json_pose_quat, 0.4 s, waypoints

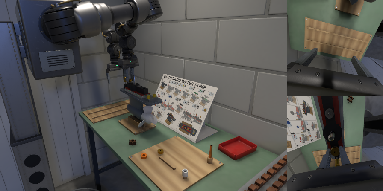R 447 20 271, 1 0 -100, -99 -12 -1, 26. L 469 250 213, 0 0 -100, -100 -4 0, 110. Base. Camera -77 -959 560, 50 80 -34, 84 -54 -3
{"right": {"position": [0.447, 0.020, 0.271], "rotation": [0.003, -0.747, 0.665, -0.002], "gripper": 0.026}, "left": {"position": [0.469, 0.250, 0.213], "rotation": [0.001, 0.719, -0.694, 0.002], "gripper": 0.110}, "base": [0.000, 0.000, 0.000]}

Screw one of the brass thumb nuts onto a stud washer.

{"right": {"position": [0.446, 0.020, 0.269], "rotation": [0.003, -0.379, 0.926, 0.000], "gripper": 0.018}}
